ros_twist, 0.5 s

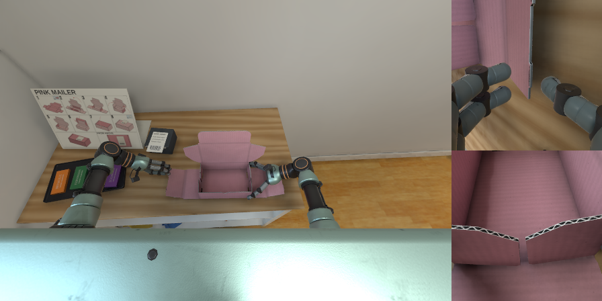R 396 -102 39, 0 86 -51, 100 -1 -1, 126, tips 0 -83 141, 12 76 145, -12 74 146. L 426 277 48, -1 -69 -72, 0 72 -69, 26, tips 0 21 145, 12 -22 146, -12 -21 146. Base. Head 0 60. Camera 119 1 770, 50 0 -86, 0 -100 0

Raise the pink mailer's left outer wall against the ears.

right_twist: {linear: {x: 0.000, y: 0.000, z: 0.000}, angular: {x: 0.00, y: 0.00, z: 0.00}}
right_gripper: {position: 0.126}
right_thumb: {thumb_x: 0.000, thumb_y: -0.008, thumb_z: -0.002}
right_index: {index_x: 0.000, index_y: 0.009, index_z: -0.002}
right_middle: {middle_x: 0.000, middle_y: 0.011, middle_z: -0.001}
left_twist: {linear: {x: -0.001, y: 0.001, z: -0.011}, angular: {x: 0.01, y: -0.01, z: -0.01}}
left_gripper: {position: 0.024}
left_thumb: {thumb_x: 0.000, thumb_y: -0.002, thumb_z: -0.001}
left_index: {index_x: 0.000, index_y: 0.003, index_z: 0.001}
left_middle: {middle_x: 0.000, middle_y: 0.003, middle_z: 0.001}
cmd_vel: {linear: {x: 0.000, y: 0.000}, angular: {z: 0.000}}
head: {pan: 0.00, tilt: 0.00}
